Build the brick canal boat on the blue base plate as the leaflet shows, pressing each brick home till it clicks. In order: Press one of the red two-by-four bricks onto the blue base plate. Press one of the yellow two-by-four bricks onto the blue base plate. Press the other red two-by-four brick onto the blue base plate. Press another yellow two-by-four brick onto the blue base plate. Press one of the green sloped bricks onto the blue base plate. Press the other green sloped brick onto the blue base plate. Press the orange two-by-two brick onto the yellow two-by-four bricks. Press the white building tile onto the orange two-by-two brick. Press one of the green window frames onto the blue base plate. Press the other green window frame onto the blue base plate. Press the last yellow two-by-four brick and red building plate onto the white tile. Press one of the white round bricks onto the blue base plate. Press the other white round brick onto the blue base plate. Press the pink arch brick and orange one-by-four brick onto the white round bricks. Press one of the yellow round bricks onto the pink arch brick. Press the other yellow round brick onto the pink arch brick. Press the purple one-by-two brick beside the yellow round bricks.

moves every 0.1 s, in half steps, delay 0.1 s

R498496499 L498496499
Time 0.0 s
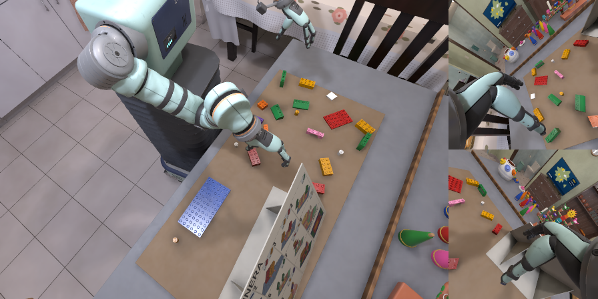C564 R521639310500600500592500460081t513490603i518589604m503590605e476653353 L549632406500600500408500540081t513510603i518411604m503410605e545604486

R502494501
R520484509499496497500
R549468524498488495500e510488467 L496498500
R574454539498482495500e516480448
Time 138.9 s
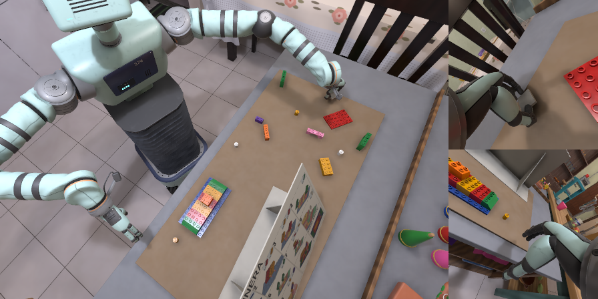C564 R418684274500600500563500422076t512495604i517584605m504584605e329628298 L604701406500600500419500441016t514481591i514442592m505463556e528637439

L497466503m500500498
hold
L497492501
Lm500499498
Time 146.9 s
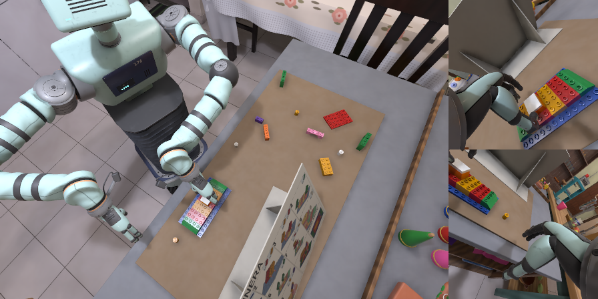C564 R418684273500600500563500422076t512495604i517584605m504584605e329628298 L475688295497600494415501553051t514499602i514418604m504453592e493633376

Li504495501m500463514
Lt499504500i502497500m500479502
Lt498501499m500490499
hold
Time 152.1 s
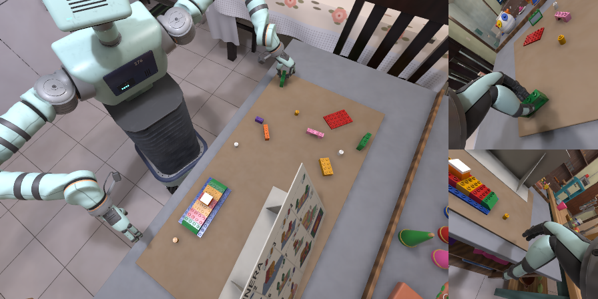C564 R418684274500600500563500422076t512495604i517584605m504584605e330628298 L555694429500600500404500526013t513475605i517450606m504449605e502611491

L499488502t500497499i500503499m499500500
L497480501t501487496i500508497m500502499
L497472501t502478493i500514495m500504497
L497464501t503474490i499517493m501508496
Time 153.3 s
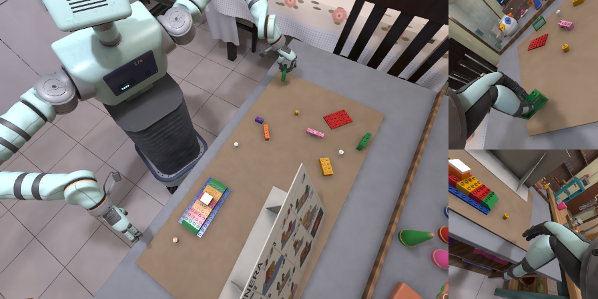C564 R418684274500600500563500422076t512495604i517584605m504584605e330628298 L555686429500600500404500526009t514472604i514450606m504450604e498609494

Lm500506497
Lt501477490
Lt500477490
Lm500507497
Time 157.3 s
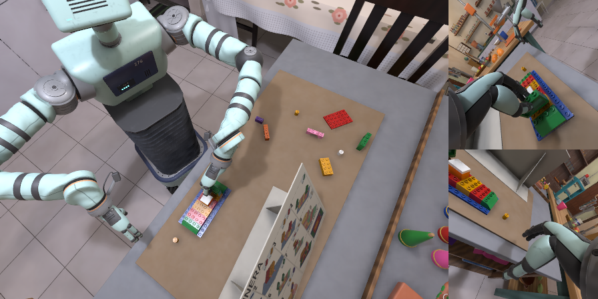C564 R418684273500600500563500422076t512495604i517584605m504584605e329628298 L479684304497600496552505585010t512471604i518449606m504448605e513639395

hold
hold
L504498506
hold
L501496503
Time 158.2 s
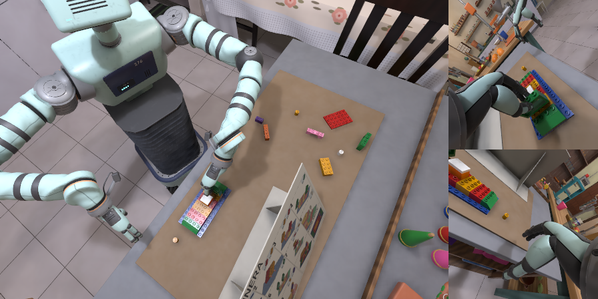C564 R418684273500600500563500422076t512495604i517584605m504584605e329628298 L480685304497600496552505585010t512471604i518449606m504448605e514639395

L499510506497498501500
L499508502
L499504502
hold
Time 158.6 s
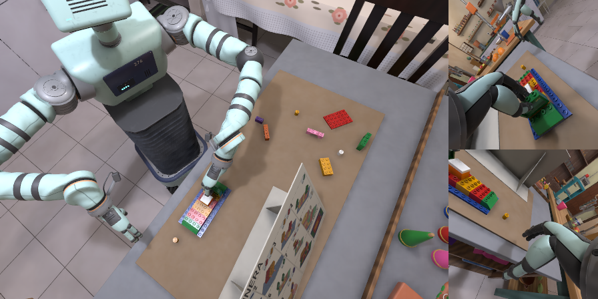C564 R418684273500600500563500422076t512495604i517584605m503584605e329628298 L480687304496600494551507586010t512471604i518449606m504448605e514640396

hold
L501504503
L501508503
L500512504
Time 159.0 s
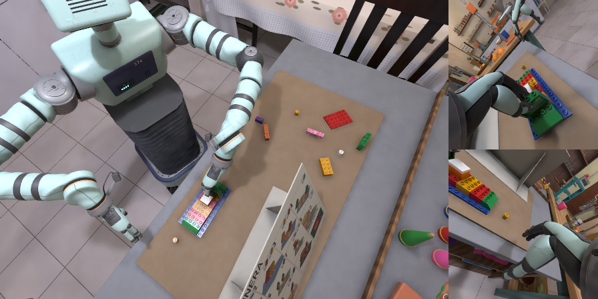C564 R418684274500600500563500422076t512495604i517584605m504584605e329628298 L480688304496600494551507586010t512471604i518449606m504448605e514640396

L501516503
hold
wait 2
L499512502
L499514502
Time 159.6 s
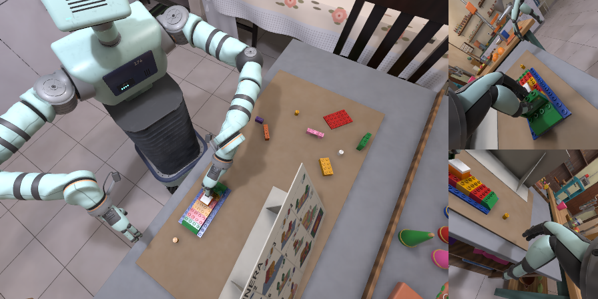C564 R418684274500600500563500422076t512495604i517584605m503584605e329628298 L480689304496600494551507586010t512471604i518450606m504448605e514641396

L500516504
L501516503
L501516503
hold
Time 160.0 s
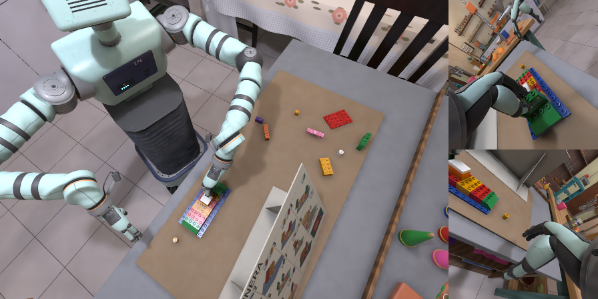C564 R418684274500600500563500422076t512495604i517584605m503584605e330628298 L480689304496600494551507586010t511472604i518450606m504449604e514642396

hold
hold
Lt505486493
Lt507486494
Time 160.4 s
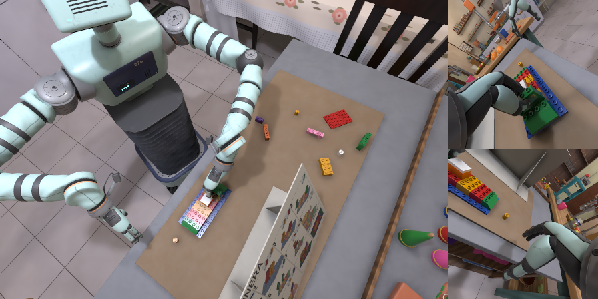C564 R418684273500600500563500422076t512495604i517584605m504584605e329628298 L480692304496600494551507586000t512464601i518454605m504453603e514642396

L498494505t507486494
L498494505
L498494504
hold
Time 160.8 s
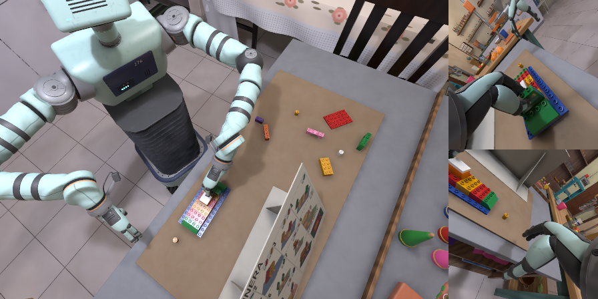C564 R418684273500600500563500422076t512495604i517584605m504584605e329628298 L479691304496600494551507586000t514464602i518454605m504453603e514642396

hold
Lt503486494i499510496
L498496504t502493497i499505498m500502499
L498494505t501500500i499500500m500499500
Lt500501500i500499500
L498494504t500501500i500499500m500498500
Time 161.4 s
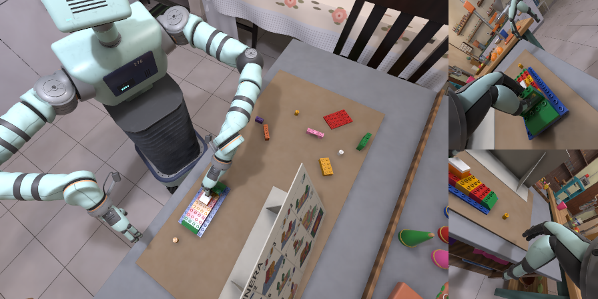C564 R418684273500600500563500422076t512495604i517584605m503584605e329628298 L479691305496600494551507586000t514465602i518452605m504453603e514642396

Lt501502500i501499500m500498500
Lt501503500i500497500m500496500
L500490504t500512501i500489499m500490501
L500480504t499515502i500489500
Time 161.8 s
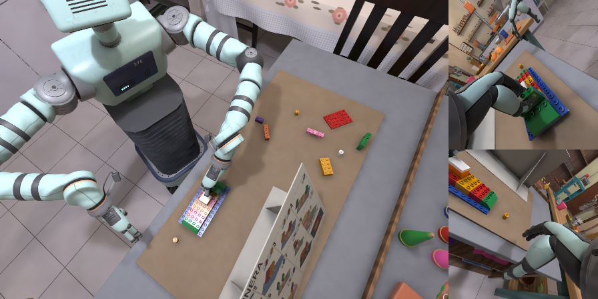C564 R418684273500600500563500422076t512495604i517584605m504584605e329628298 L479690305496600494551507586005t514468602i518450605m504450603e514641396

L498464504t498515501i500493500m500493501
L498456504t499508501
L499468502t499501500
hold
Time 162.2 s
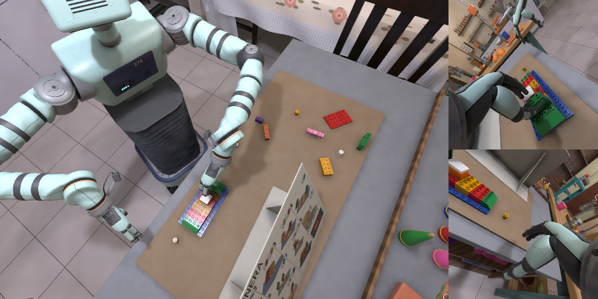C564 R418684273500600500563500422076t512495604i517584605m504584605e329628298 L479683305496600494551507586031t513484604i518440605m504440604e515637397

Lt500497500
Lm499500501
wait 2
L501498503
L502500501
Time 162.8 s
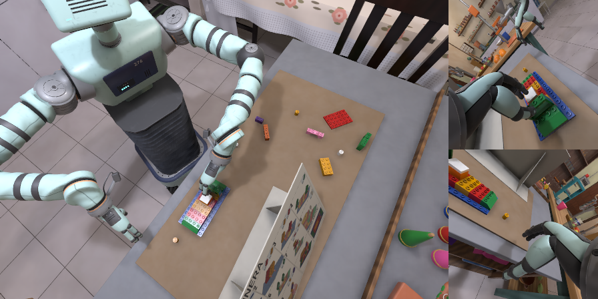C564 R418684273500600500563500422076t512495604i517584605m503584605e329628298 L479683305496600494551507586028t513481604i518440605m503440605e515638397

hold
hold
R490474502 L503476508500496500500
R476450500 L508456517500492500500
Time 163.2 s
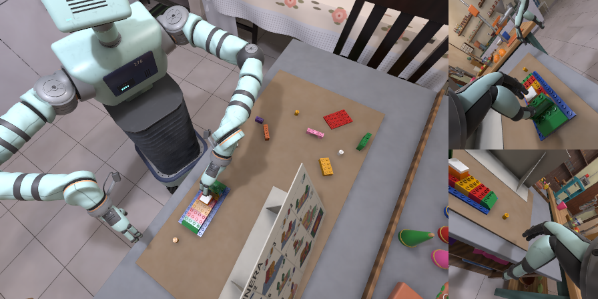C564 R418684273500600500563500422076t512495604i517584605m504584605e328627299 L479683304496600495550507586028t513481604i518440605m503440605e515637397

R452442490 L523452543503484497500
R432442481 L536460566506476496500
R435452478 L545464577505472498500
R453466482 L546470575507472499500e525456568
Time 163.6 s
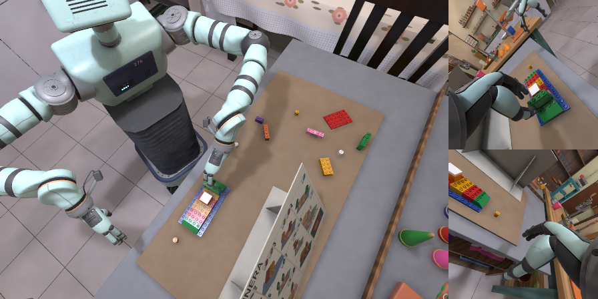C564 R406672270500600500563500422076t512495604i517584605m503584605e318619307 L485674314499600496538504593028t513481604i518440605m503440605e521628409

R476482490 L537476560507476499500
R493492497 L525480542504482500500
L515488522
L505494509503498499500
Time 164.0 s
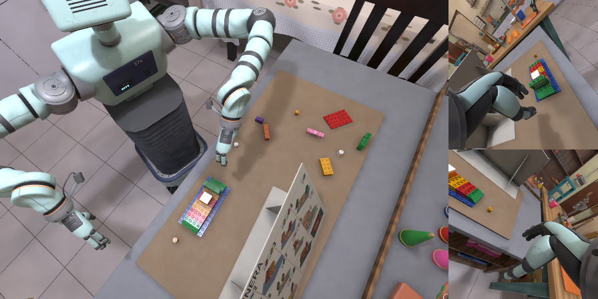C564 R402669268500600500563500422076t512495604i517584605m503584605e316618309 L492669326500600499523501597028t513481604i518440605m503440605e524622418

hold
hold
hold
hold
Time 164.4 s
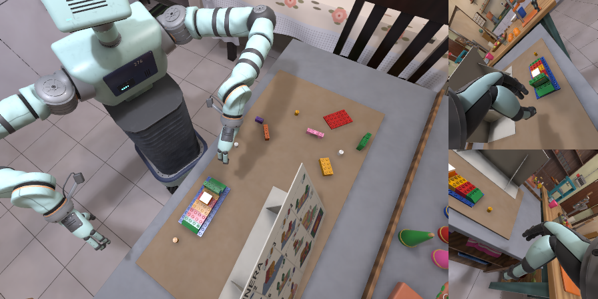C564 R402669268500600500563500422076t512495604i517584605m503584605e316618309 L493669326500600500522500597028t513481604i518440605m503440605e523621418

R503498503
hold
L499498502
hold
R500496504
hold
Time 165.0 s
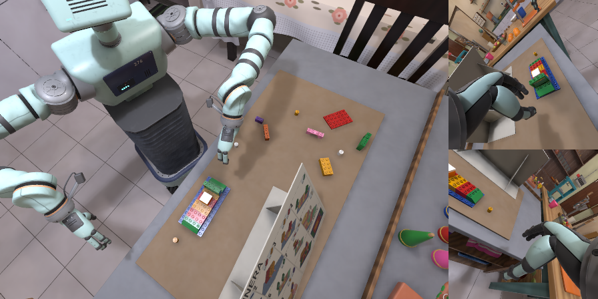C564 R402669268500600500563500422076t512495604i517584605m503584605e316618309 L493669326500600500522500597028t513481604i518440605m503440605e523621418

B502504497
B507515488
B513529476
B518540466
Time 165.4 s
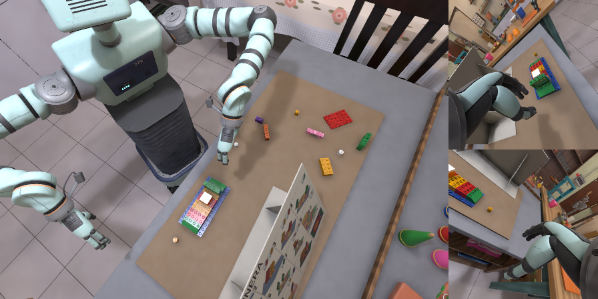C564 R401670269500600500561500421076t512495604i517584605m503584605e319618313 L493669324501600501525499597028t513481604i518440605m503440605e530622415

B521545462
B520542465
B515533473
B508519484
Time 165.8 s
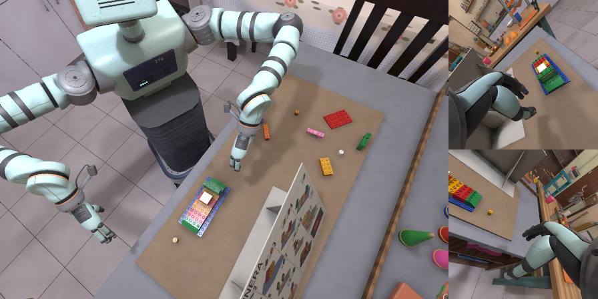C564 R408669273499600500552500415076t512495604i517584605m503584605e327618326 L505670318499600500535500594028t513481604i518440605m503440605e547621404

hold
hold
hold
hold
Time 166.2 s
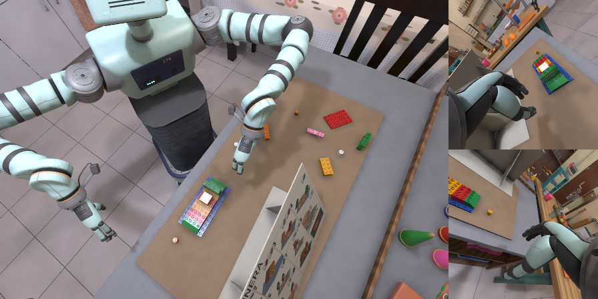C564 R405669274500600500551500414076t512495604i517584605m504584605e327618327 L503669317501600500537500593028t513481604i518440605m503440605e548621403

hold
hold
hold
R497496503
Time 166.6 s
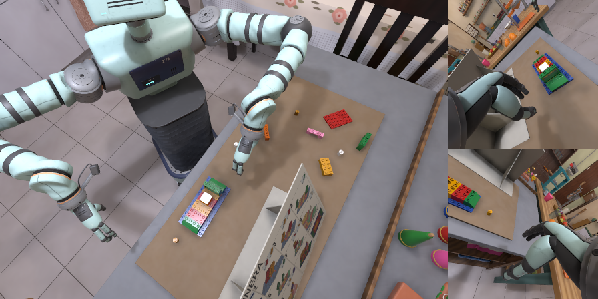C564 R407669274500600500551500414076t512495604i517584605m504584605e327618327 L505669317500600501537500593028t513481604i518440605m503440605e548621403

hold
hold
L526498509500494500500t500506500i500494500m500494499
L554496517500488500500t500509500i500491500m500491499
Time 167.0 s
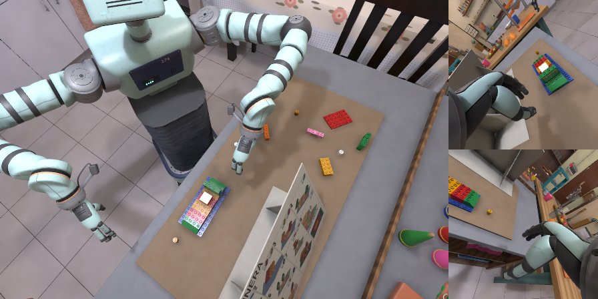C564 R406669274500600500551500414076t512495604i517584605m503584605e327618327 L505669317500600500536499593028t513481604i518440605m503440605e549621405

L575498524500480500500m500493500
L590504529500474500500
L596508531500472500500
L598508530500470500500
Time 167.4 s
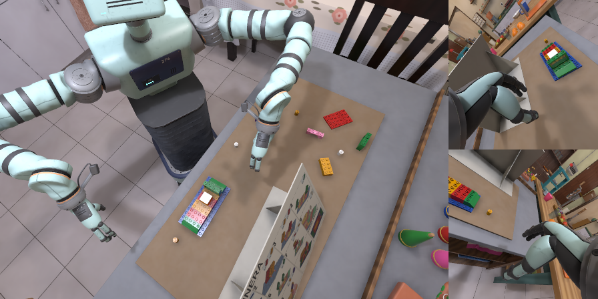C564 R406669274500600500551500414076t512495604i517584605m503584605e327618327 L523670322500600500520500598045t513489604i518432605m503432605e553622416

L598510530500470500500
L597512527501470498500
L596512529501470498500
L596510529498468499500e504500526
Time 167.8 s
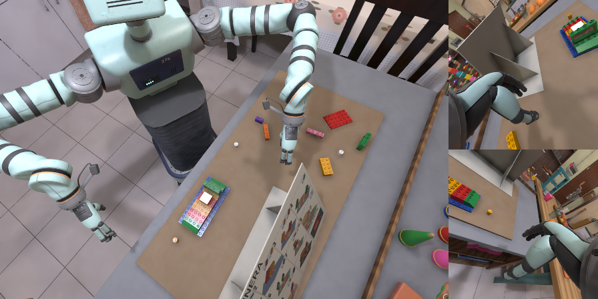C564 R406669274500600500551500414076t512495604i517584605m503584605e327618327 L544673328500600501498499600045t513490604i518432605m503432605e555623425

L596510529498468499500e502496525
L596512529501468498500
L596512529501468498500
L597510527501468498500
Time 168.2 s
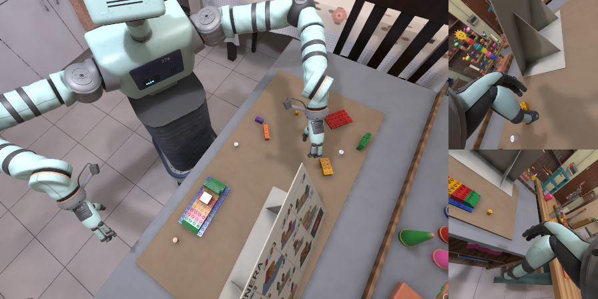C564 R406669274500600500551500414076t512495604i517584605m503584605e327618327 L566676334500600501473499596045t513490604i518432605m503432605e556623430

L596512529500468500500
L596510529498468499500
L596510529499468497500
L597508527501468498500
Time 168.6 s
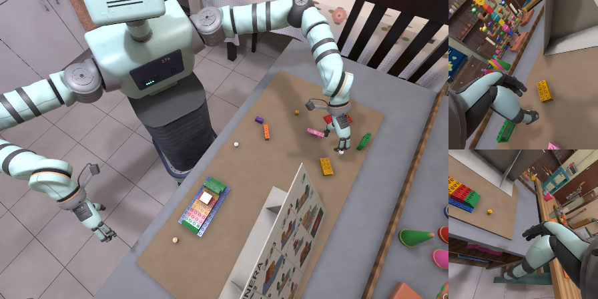C564 R406669274500600500551500414076t512495604i517584605m503584605e327618327 L585679339499600500453499589045t513490604i518432605m503432605e556624431

L595508527501470498500
L595510527499470497500
L595512528499470497500
L588514528501470498500
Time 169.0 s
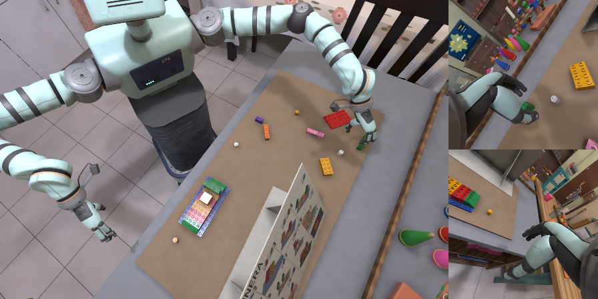C564 R406669274500600500551500414076t512495604i517584605m504584605e327618327 L610682346500600500432500573045t513490604i518432605m503432605e556629426

L558522517501476498500
L527530508501486498500e495520467
L509518504499494497500e497508481
hold
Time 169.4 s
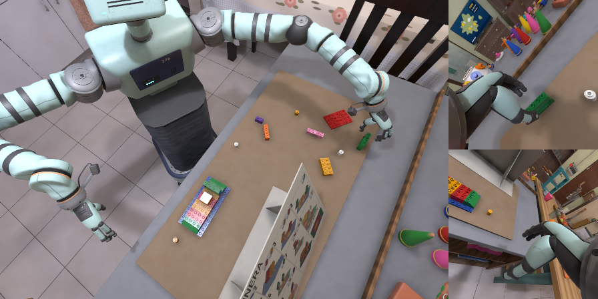C564 R406669274500600500551500414076t512495604i517584605m504584605e327618327 L621688349500600501422499562045t513490604i518432605m503432605e556633420

L497496501
hold
L497500501t500496500i500503500m501503500
L495512498502498501500t500494500i500505500m501505500
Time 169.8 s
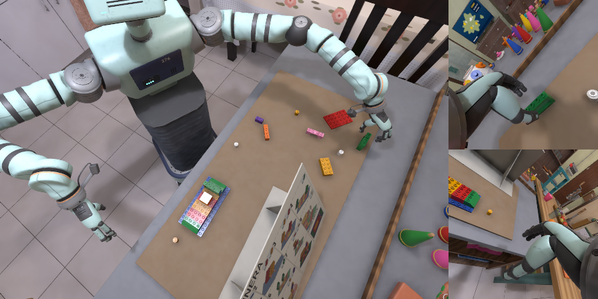C564 R406669274500600500551500414076t512495604i517584605m503584605e327618327 L621688349500600500422500562045t513490604i518432605m503432605e555633420

L493522495i500505500m500505500
L495526496500498500500t500496500i500505500m500505500
L496524500t500497500i500504500m500505500
L497514503t500497500i500504500m500505500
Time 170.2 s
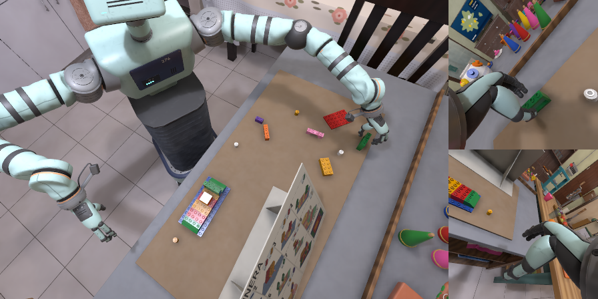C564 R406669274500600500551500414076t512495604i517584605m503584605e327618327 L621694348500600501421499561033t513484604i518438605m504438605e555636418

Lt500497500i500504500m500505500
Lt500497500i500504500m500505500
Lt500496500i500504500m500505500
Li500504500m500505500
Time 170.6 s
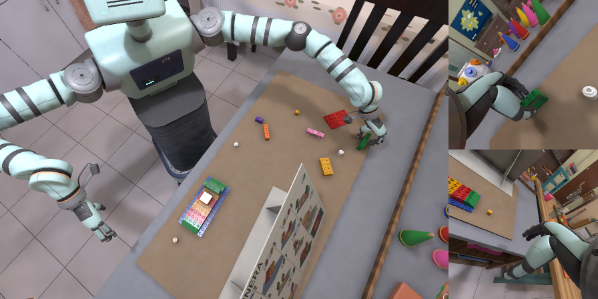C564 R406669274500600500551500414076t512495604i517584605m503584605e327618327 L621695348500600501421500561024t513481604i518443605m504444605e555636418

Lt500496500i500504500m500505500
Lt500496500i500504500m500505500
Lt500496500i500504500m500505500
Lt500496500i500504500m500505500
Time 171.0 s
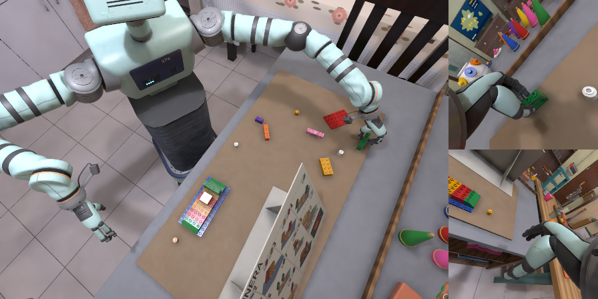C564 R406669274500600500551500414076t512495604i517584605m504584605e327618327 L620695348500600501421500561015t513476604i518447605m504450606e555636418

Lt500501500i500504500m500500499
L497492501i500505500m500500499
L497488501t500494499i499502499m500503499
L498480504t501483495i499506497m500507498
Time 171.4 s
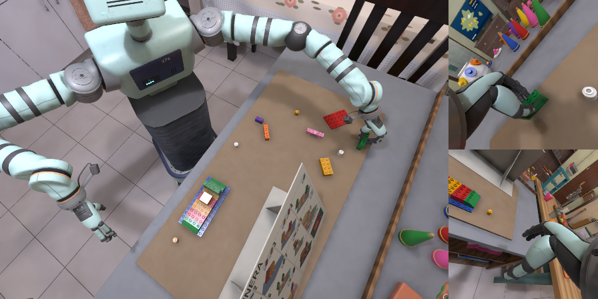C564 R406669274500600500551500414076t512495604i517584605m503584605e327618327 L620694348500600501421500561014t513478605i518451606m504451605e555636418

L497472503t502475492i499511495m500509497
L497462503t502475490i499514494m501510495
L497460501
L497474501t502477491m501511495
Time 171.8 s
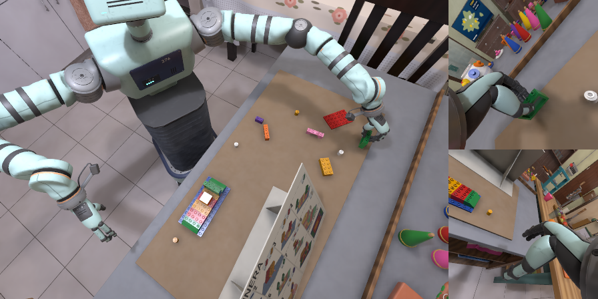C564 R406669274500600500551500414076t512495604i517584605m503584605e327618327 L621688348500600501421500561010t513474604i517451605m504452606e555633419

Li500515494
hold
hold
hold
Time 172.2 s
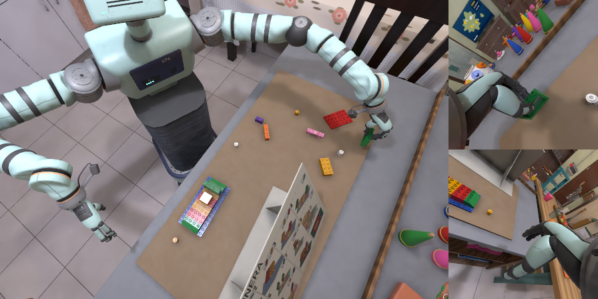C564 R406669274500600500551500414076t512495604i517584605m503584605e327618327 L621687348500600501421500561010t514474604i518451605m504452606e555632419

L497494503
L495494502
hold
hold
